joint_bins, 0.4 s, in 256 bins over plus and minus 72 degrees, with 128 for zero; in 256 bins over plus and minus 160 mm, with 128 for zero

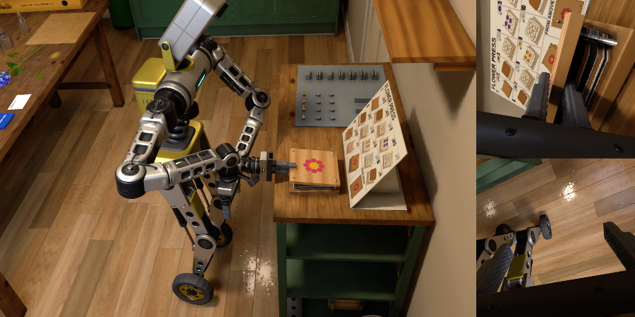R joints 90 89 -98 131 -95 84 -137, 300 -340 124, 0 0 -100, 0 -100 0, 110. L joints 52 -10 -111 76 -26 -106 20, 455 -82 68, 99 16 -6, -6 -1 -100, 16. Torso joints 464. Base. Camera 667 -1326 1253, -24 71 -67, 96 25 -8

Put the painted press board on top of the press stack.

128 128 128 128 128 128 128 255 120 128 133 132 117 124 121 37 127 128 128 128
